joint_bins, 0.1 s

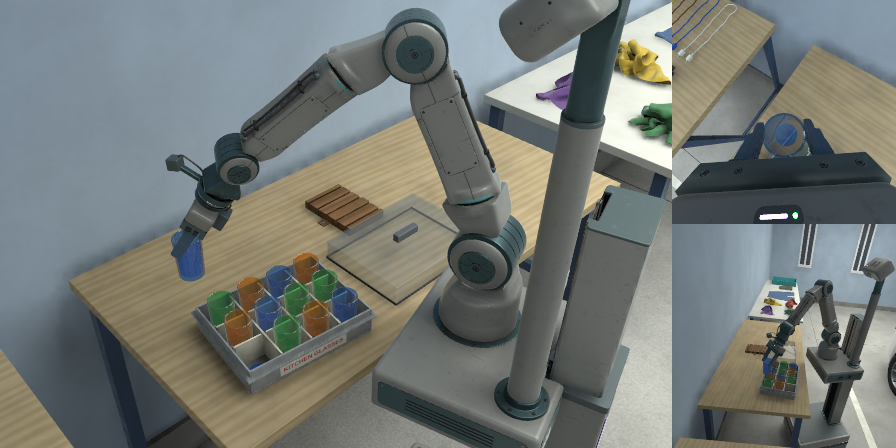R joints -3 18 23 114 -27 18 25, 572 212 263, 50 19 -85, 37 -93 0, 55. Torso joints 600. Base. Camera -216 977 1076, 41 -69 -59, -86 -51 -1

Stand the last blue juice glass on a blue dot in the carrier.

110 120 114 145 115 119 149 107 128 128 128 128
